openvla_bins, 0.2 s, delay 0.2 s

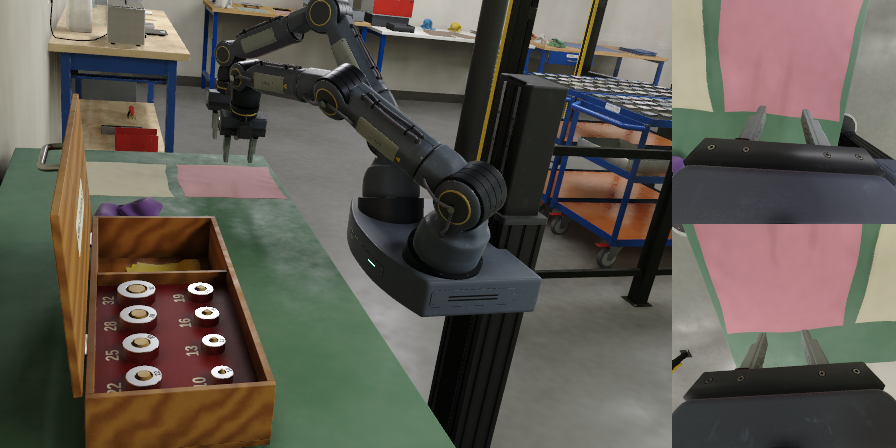R -307 -248 1926, -12 92 37, -95 0 -31, 49. L -247 -169 1747, -19 80 56, 95 0 32, 50. Base. Camera 616, 12 -92 -37

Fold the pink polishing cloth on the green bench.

127 138 133 128 128 128 113 127 138 133 129 129 127 117 128 128 128
